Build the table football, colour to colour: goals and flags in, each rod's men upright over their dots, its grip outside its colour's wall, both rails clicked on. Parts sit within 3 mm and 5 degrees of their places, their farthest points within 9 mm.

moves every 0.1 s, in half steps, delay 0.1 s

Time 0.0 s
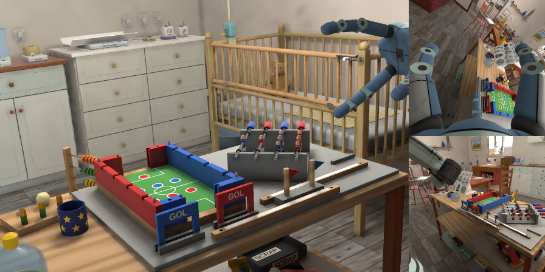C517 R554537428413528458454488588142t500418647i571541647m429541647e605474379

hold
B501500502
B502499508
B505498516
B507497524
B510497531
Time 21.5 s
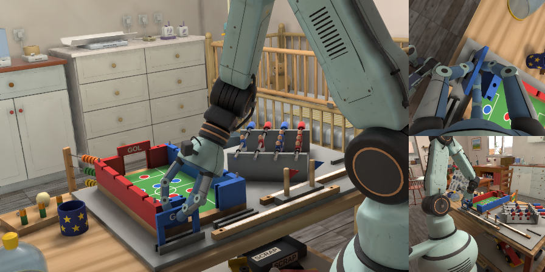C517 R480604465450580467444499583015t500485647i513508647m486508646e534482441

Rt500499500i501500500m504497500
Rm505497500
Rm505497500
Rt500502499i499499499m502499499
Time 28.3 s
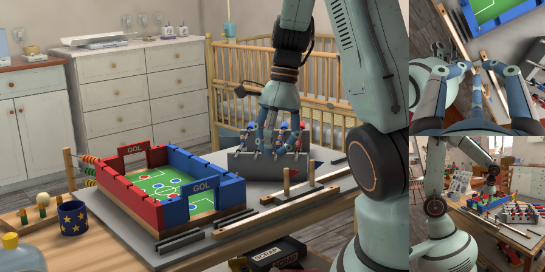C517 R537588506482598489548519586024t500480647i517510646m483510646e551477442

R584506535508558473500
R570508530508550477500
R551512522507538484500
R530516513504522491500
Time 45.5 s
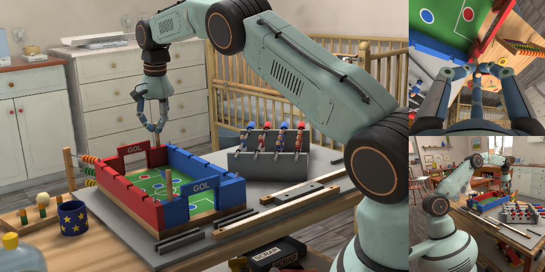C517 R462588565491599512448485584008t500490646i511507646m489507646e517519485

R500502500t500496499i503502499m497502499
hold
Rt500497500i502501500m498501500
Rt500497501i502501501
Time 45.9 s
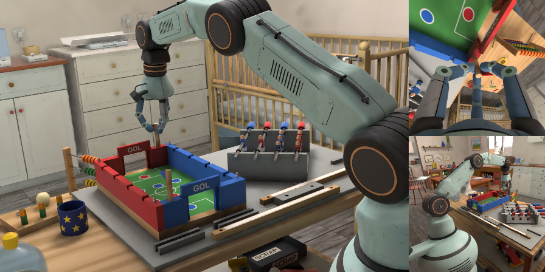C517 R462589564491599512448485584016t500485645i514508645m486509645e517519485

R498498501t500493501i505502501m496502501
R498482501m496502501
R507466501500498500500
R540458502501490497500i502501500
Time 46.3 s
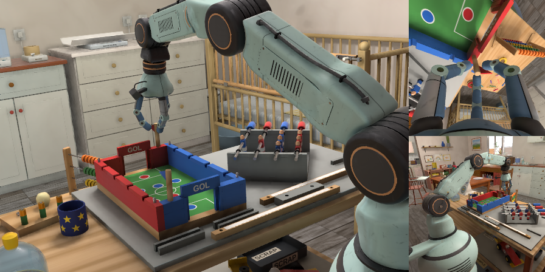C517 R462585565491599512448485584026t500479646i518510646m482510646e517518485

R579460506500480496500
R609468510501472493500
R623482511500468491500
R629492512500466491500
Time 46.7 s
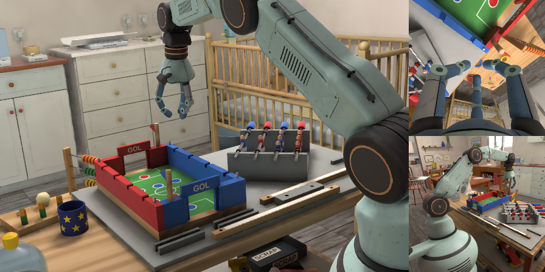C517 R484578567493599511432487572027t500478646i519511646m482511647e527507482

R628496510500466491500
R630502511500464491500
R628506510500464491500
R629510512500466491500
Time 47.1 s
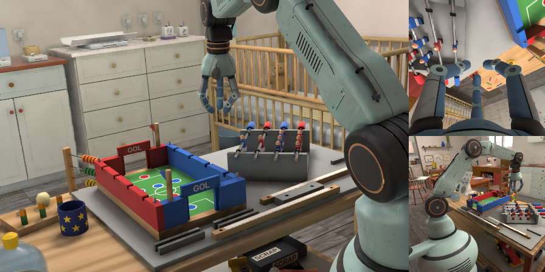C517 R512579570496599510415491552027t500478646i519511646m482511647e538499481

R628514510499466489500
R618520509500468491500
R606528509500472491500
R583536508499478494500
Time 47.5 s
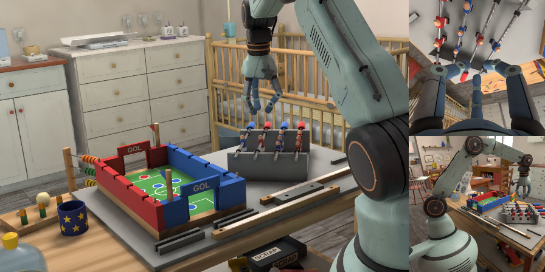C517 R535582572499600510406496533027t500478646i519511646m482511647e546497482

R558540504500484496500
R529534502501492497500
R509526500
R500514500499500498500
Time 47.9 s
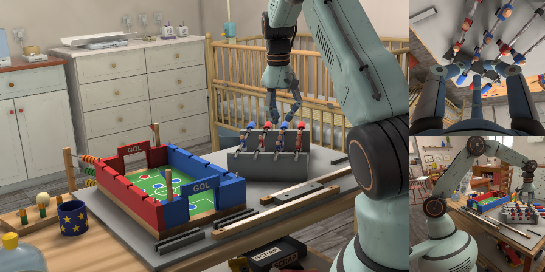C517 R546590573501600510403499523027t500478646i519511646m482511647e550498485

R500506500
hold
hold
R500514500
R498532501
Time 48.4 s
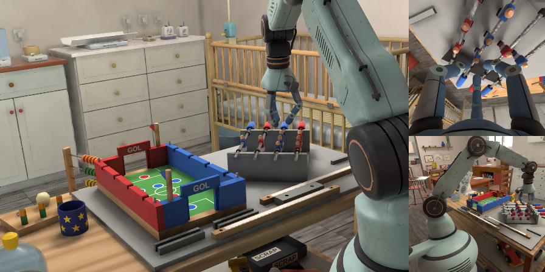C517 R546591573501600509403499523027t500478646i519511646m482511647e550499486

R498544501
R500546500
R500534500
R499522498
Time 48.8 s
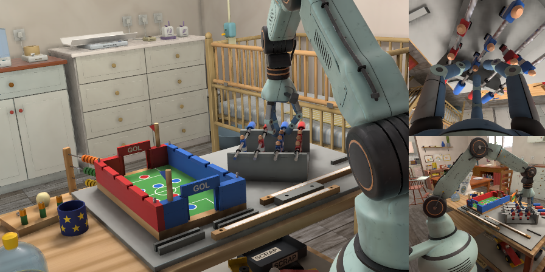C517 R546600573502600509403499523027t500478646i519511646m482511647e549502489

R499512498
hold
hold
hold
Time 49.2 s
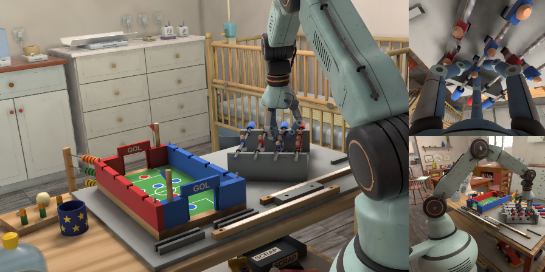C517 R546602573501600509403499523027t500478646i519511646m482511647e549502489

Rt500504500i496498500m504498500
hold
Rt500504500i496498500m504497500
Rt500504500i496498500m504497500
Rt500504500i496498500m504497500
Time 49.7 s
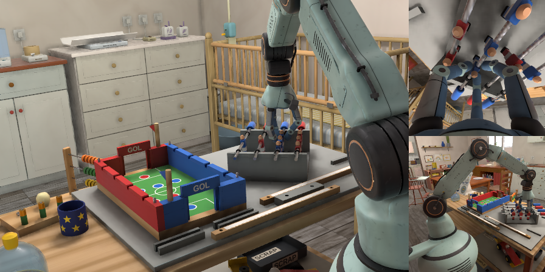C517 R546602573501600509403499523019t500482646i515509646m485509647e549502489

Rt500499500i496498500m501500500
Rt500502499i497498498m504498498
Rt500508496i490494494m511493493
Rt500514494i485491491m517490490
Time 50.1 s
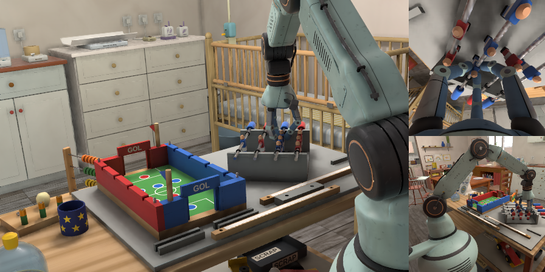C517 R546602573501600509403499523016t500483647i513508647m487508647e549502489

Rt500511495i489493493m512492493
R500490500t500511495i492493495m506492496
R500474500i496492497m503492497
R494450497500502500500
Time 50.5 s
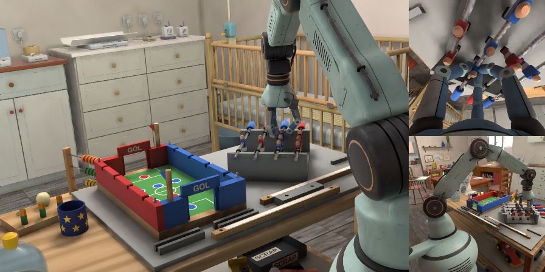C517 R546601573501600509403499523008t500484646i508507644m493507644e549502489

R483424491500506500500t500512494i497492496m503491496
R458414478500514500500t500514493i495490495m505490495
R426424463498522501500t500515492i493489493m506489494
R404446453497528499500t500517491i492488493m508487493
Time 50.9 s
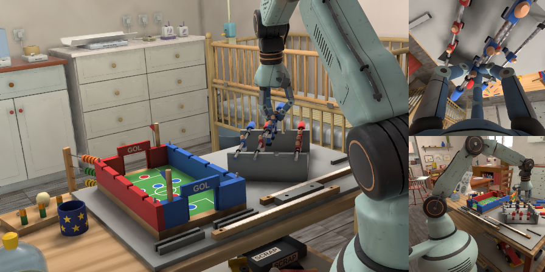C517 R540586570502600509405499530008t500484646i508507644m493507644e548497483

R393462448497532499500t500515493i488491491m513490491
R389476446500534500500
R391484445500534500500
R388492444498534501500
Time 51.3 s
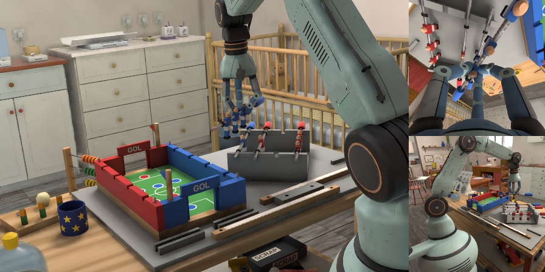C517 R516578558504600508415500552007t500484646i507507644m494507644e539493473

R389500446499534503500
R389508446501534502500
R389516446500534500500
R397528448500532500500
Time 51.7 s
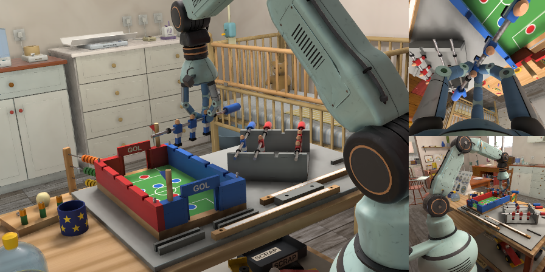C517 R492579545506600507431499572007t500484646i507507644m494507644e530494467

R410540455500528500500
R433548467501522502500
R461556481499512503500
R484552493
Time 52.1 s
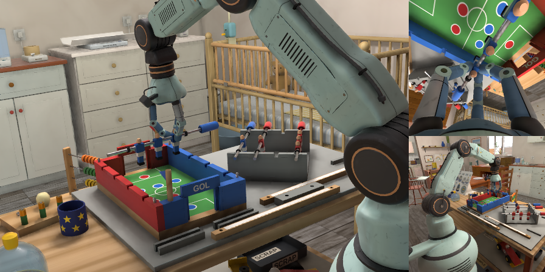C517 R474588536507600505446499584007t500484646i507507644m494507644e520499466

R497536499500502500500
R500522500
R500510500
R500504500
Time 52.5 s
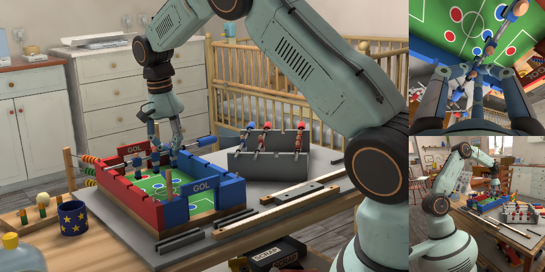C517 R473595536507600505447499585007t500484646i507507644m494507644e518502467

hold
hold
hold
R501504502495502498500
R501512502488502495500
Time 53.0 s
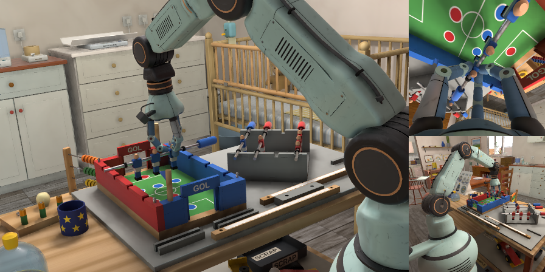C517 R473596536507600505447499585007t500484646i507507644m494507644e517502467

R500520504486502496500t500515492m511489491
R499522503489502497500
R501522502494502497500
R500520500
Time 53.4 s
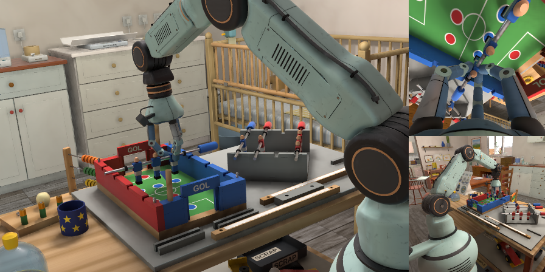C517 R474600536510599496449509585007t500484646i507507644m494507644e515508473

R498514501
R500508500
hold
R500500500
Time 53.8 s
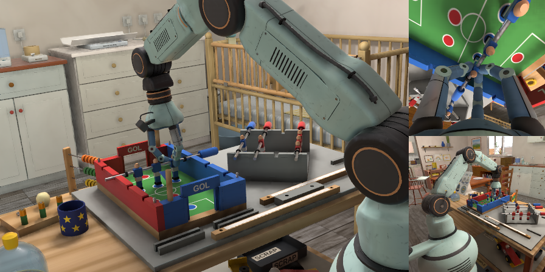C517 R474603536511599495449509585007t500484646i507507644m494507644e515509473

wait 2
Rt500513494i492491494m508489493
R500500500t500510495i495493496m505491495
Rt500508496i498494498m502493497
Rt500507497i500495499m501494498
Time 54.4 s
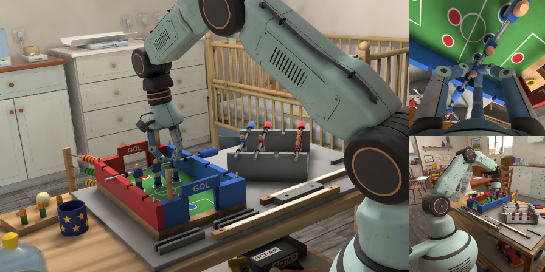C517 R473603536511599496449509585007t500484646i507507644m494507644e515509473

Rt500506498i501496500m500495499
Rt500505498i502497500m499495499
R500500500500502500500i502498500m498496500
Rt500505498
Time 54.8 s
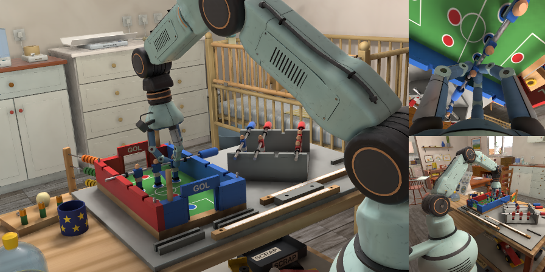C517 R473603536511599496449509586009t500483647i508507644m493507644e515509473

Ri502498501m498497500
Rt500503498i502499500
Rt500501499i500499500m500499500
Rt500499500i501500500m499500500
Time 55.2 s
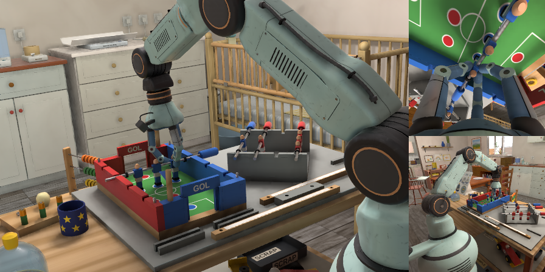C517 R473603536511599495450509586010t500482647i508507644m493507644e515509473

Rt500497500i503502500m497502500
Rt500495500i505503500m495502500
Rt500489499i515507501m484507501
Rt500492500i513505502m485506502
Rm489504502
